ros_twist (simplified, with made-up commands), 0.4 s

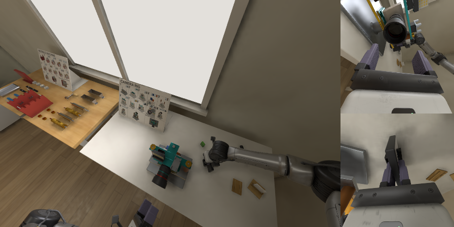R 448 -190 73, 0 0 -100, 21 -98 0, 14. L 191 94 139, 94 -34 -4, -14 -48 87, 82. Base. Camera 233 12 779, 59 9 -80, 16 -99 0

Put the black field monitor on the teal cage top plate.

right_twist: {linear: {x: 0.002, y: 0.070, z: 0.171}, angular: {x: 0.00, y: 0.02, z: 0.38}}
right_gripper: {position: 0.000}
left_twist: {linear: {x: 0.000, y: 0.000, z: 0.000}, angular: {x: 0.00, y: 0.00, z: 0.00}}
left_gripper: {position: 0.082}
cmd_vel: {linear: {x: 0.000, y: 0.000}, angular: {z: 0.000}}
